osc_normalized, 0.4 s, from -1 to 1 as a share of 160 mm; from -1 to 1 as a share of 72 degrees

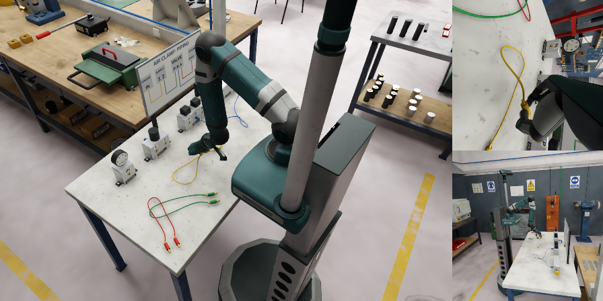R 472 -14 78, 33 -52 -79, 67 71 -20, 3, tips 19 32 108, 19 56 108, 7 46 62. Base. Camera -240 661 1105, 44 -53 -72, -77 -64 0

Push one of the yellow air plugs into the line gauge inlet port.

[0.076, 0.732, 0.049, -0.092, 0.064, 0.314, 1.00, 0.006, 0.019, -0.010, 0.005, -0.019, -0.012, 0.000, 0.000, 0.000, 0.000, 0.000, 0.000]
